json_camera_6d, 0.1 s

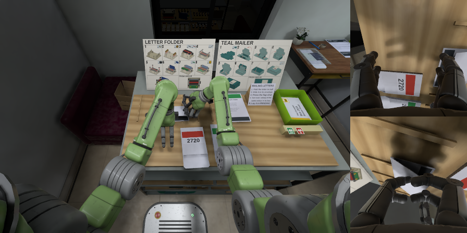R 55 -37 829, -53 37 77, 17 93 -33, 0, tips 0 0 147, 18 11 108, -18 11 108, -18 -11 108. L -38 72 733, -2 65 76, -6 -76 65, 126, tips 18 74 146, 18 -74 147, -18 -74 146, -18 75 147. Base. Head 0 55. Camera 721, 0 -57 -82
{"right": {"position": [0.055, -0.037, 0.829], "rotation": [0.832, 0.040, 0.553, 0.172, 0.929, -0.326], "gripper": 0.000, "thumb": [0.000, 0.000, 0.147], "index": [0.018, 0.011, 0.108], "middle": [-0.018, 0.011, 0.108], "ring": [-0.018, -0.011, 0.108]}, "left": {"position": [-0.038, 0.072, 0.733], "rotation": [-0.998, 0.030, -0.055, -0.058, -0.762, 0.645], "gripper": 0.126, "thumb": [0.018, 0.074, 0.146], "index": [0.018, -0.074, 0.147], "middle": [-0.018, -0.074, 0.146], "ring": [-0.018, 0.075, 0.147]}, "base": [0.000, 0.000, 0.000], "head": [0.001, 0.959]}

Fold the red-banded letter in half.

{"right": {"position": [0.054, -0.029, 0.837], "rotation": [0.862, 0.069, 0.501, 0.145, 0.915, -0.376], "gripper": 0.000, "thumb": [0.000, 0.000, 0.147], "index": [0.018, 0.011, 0.108], "middle": [-0.018, 0.011, 0.109], "ring": [-0.018, -0.011, 0.109]}, "left": {"position": [-0.037, 0.064, 0.739], "rotation": [-0.998, 0.026, -0.060, -0.059, -0.755, 0.653], "gripper": 0.126, "thumb": [0.018, 0.074, 0.146], "index": [0.018, -0.074, 0.147], "middle": [-0.018, -0.074, 0.147], "ring": [-0.018, 0.075, 0.147]}, "base": [0.000, 0.000, 0.000], "head": [0.000, 0.959]}
